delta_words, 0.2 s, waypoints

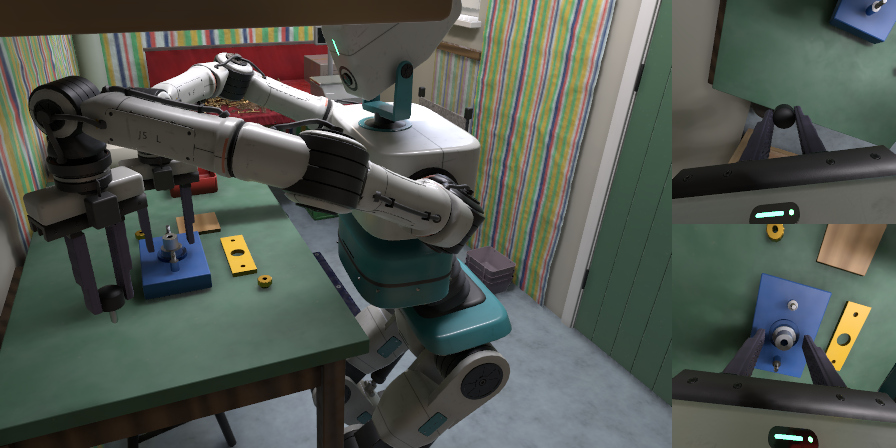R -313 493 886, 0 100 0, 89 0 45, 64. L -303 417 592, -1 100 0, 65 0 76, 35. Base. Camera 561, 0 46 89, 100 -1 0

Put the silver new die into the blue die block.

R right 0 tipaway 0 open 4 L up 1 close 11 B500500500
